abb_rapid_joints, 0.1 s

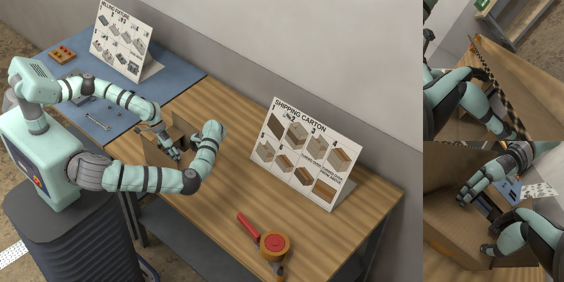R joints 54 51 -55 76 128 -77 -44, 501 -201 129, 0 0 -100, 3 100 0, 30, tips 13 20 104, 18 61 106, 3 63 106. L joints 72 19 -79 78 103 -51 -13, 415 -111 108, 0 -1 -100, 3 100 -1, 81, tips 12 19 98, 18 -97 99, 4 -99 100. Torso joints 372. Base. Camera -380 -1250 1643, 46 50 -73, 70 -71 -5
T_ROB_R: MoveAbsJ [54.0,51.5,-55.2,76.1,128.4,-77.4,-44.3], vmax, fine, tool0;
T_ROB_R: g_MoveTo 29.8;
T_ROB_R: Set_thumb [12.6,19.7,104.5];
T_ROB_R: Set_index [17.6,61.3,105.7];
T_ROB_R: Set_middle [2.8,62.9,105.8];
T_ROB_L: MoveAbsJ [71.6,19.4,-79.1,78.4,103.2,-51.3,-13.3], vmax, fine, tool0;
T_ROB_L: g_MoveTo 80.6;
T_ROB_L: Set_thumb [11.5,18.7,98.4];
T_ROB_L: Set_index [17.9,-96.9,99.4];
T_ROB_L: Set_middle [3.5,-99.1,99.9];
Set_torso [372.0];
Set_base [0.0,0.0,0.0];

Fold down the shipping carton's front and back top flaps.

T_ROB_R: MoveAbsJ [58.4,52.7,-55.1,78.6,130.4,-80.0,-38.6], vmax, fine, tool0;
T_ROB_R: g_MoveTo 27.5;
T_ROB_R: Set_thumb [12.8,20.0,105.1];
T_ROB_R: Set_index [17.6,59.1,105.7];
T_ROB_R: Set_middle [3.8,59.3,105.4];
T_ROB_L: MoveAbsJ [71.4,19.3,-79.3,78.2,102.9,-51.1,-13.2], vmax, fine, tool0;
T_ROB_L: Set_thumb [14.8,16.6,99.3];
T_ROB_L: Set_index [17.9,-96.9,99.2];
T_ROB_L: Set_middle [3.3,-98.2,100.6];
Set_base [-0.1,0.1,0.0];
